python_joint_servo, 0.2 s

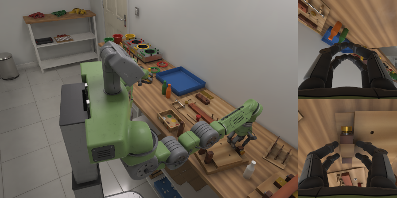R joints -14 69 15 19 47 -130 -121, 697 -46 79, -1 -1 -100, -100 -3 1, 43, tips 18 -29 146, 18 30 146, -18 30 146, -18 -30 146. L joints 65 -19 77 93 80 -141 -23, 357 550 185, 61 35 -71, -74 57 -35, 0, tips 18 8 146, 18 -5 146, -18 -6 146, -18 7 145. Torso joints 601. Base. Camera -41 -665 961, 25 76 -59, 96 -29 4
right.servo_j([-0.241, 1.211, 0.259, 0.334, 0.820, -2.274, -2.112])
right.gripper.move(0.043)
right.move_thumb(0.018, -0.029, 0.146)
right.move_index(0.018, 0.030, 0.146)
right.move_middle(-0.018, 0.030, 0.146)
right.move_ring(-0.018, -0.030, 0.146)
left.servo_j([1.139, -0.330, 1.335, 1.615, 1.397, -2.454, -0.406])
left.gripper.move(0.000)
left.move_thumb(0.018, 0.008, 0.146)
left.move_index(0.018, -0.005, 0.146)
left.move_middle(-0.018, -0.006, 0.146)
left.move_ring(-0.018, 0.007, 0.145)
torso.move(0.601)
base.move(0.000, 0.000, 0.000)

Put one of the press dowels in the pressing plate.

right.servo_j([-0.242, 1.226, 0.281, 0.311, 0.837, -2.300, -2.094])
right.move_thumb(0.018, -0.030, 0.146)
right.move_index(0.018, 0.031, 0.147)
right.move_middle(-0.018, 0.030, 0.147)
left.move_thumb(0.018, 0.006, 0.145)
left.move_index(0.018, -0.002, 0.144)
left.move_middle(-0.018, -0.003, 0.145)
left.move_ring(-0.018, 0.003, 0.144)
